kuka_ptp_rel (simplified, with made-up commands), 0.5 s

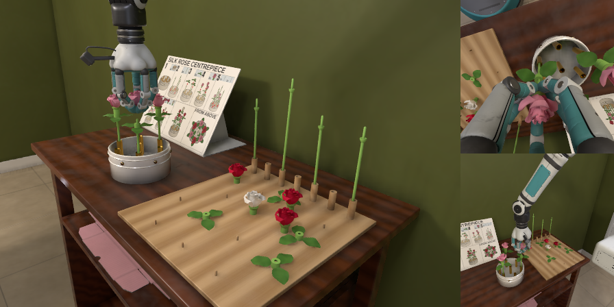R joints -32 44 102 -1 34 11, 512 284 206, 0 -1 -100, 93 37 0, 9, tips 0 -10 144, 12 -4 145, 9 11 146, -8 10 146, -10 -4 145. Torso joints 839. Base. Camera 135 -471 418, 63 69 -37, 75 -66 3

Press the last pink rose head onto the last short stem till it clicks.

PTP_REL {A1 -0.18, A2 0.25, A3 -0.08, A4 0.05, A5 0.00, A6 -0.18}
GRIP(31.8)
SET_thumb({thumb_x 0.0, thumb_y -0.8, thumb_z 1.7})
SET_middle({middle_x -1.3, middle_y 0.0, middle_z -0.8})
SET_ring({ring_x 1.8, ring_y 0.0, ring_z -0.9})
SET_little({little_x -1.0, little_y 1.4, little_z 0.1})
